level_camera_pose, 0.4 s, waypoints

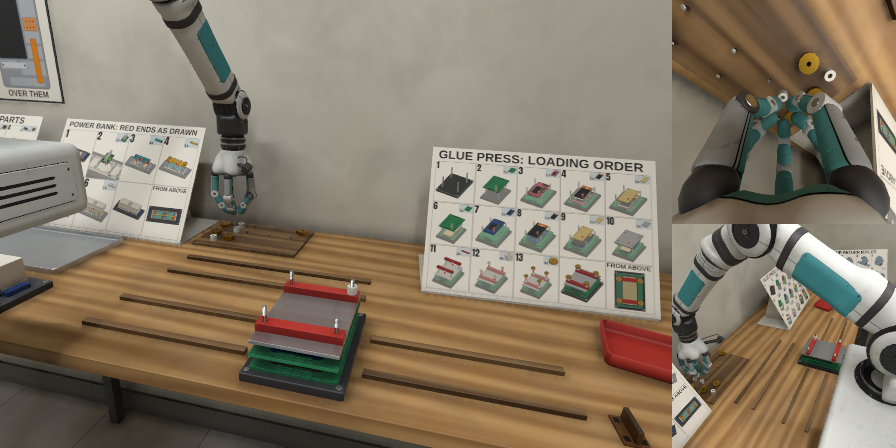R -245 287 946, 0 100 -1, -92 0 39, 18, tips 0 -17 147, 16 -5 146, 10 14 147, -10 14 146, -16 -5 146. Base. Camera 361, 1 32 95, 100 -4 0
R439572487500600499408500539018t500500500i500500500m500500500r500500500l500500500 B500500500

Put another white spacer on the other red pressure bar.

R438575487500600500408500539018
